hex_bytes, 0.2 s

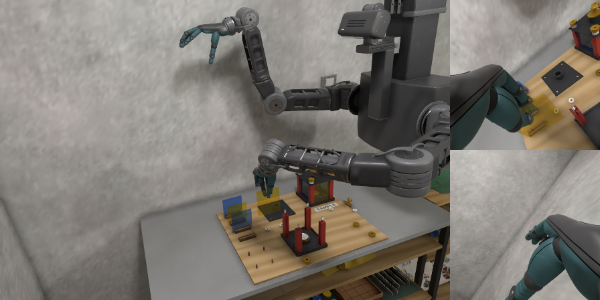R -113 121 1190, -58 81 -14, -78 -59 -19, 96, tips 15 -12 123, 21 106 124, 4 106 125, -13 107 122. L 90 599 975, -2 100 -1, 24 0 -97, 0, tips 15 -38 124, 24 -51 125, 6 -51 125, -10 -42 56. Base. Camera 830, -4 39 92, 99 10 0

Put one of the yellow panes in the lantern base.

8008008008008008000008008008008008008008008008008008008009C29467D7800800800FFF800800800800800800800800800800800800800800800
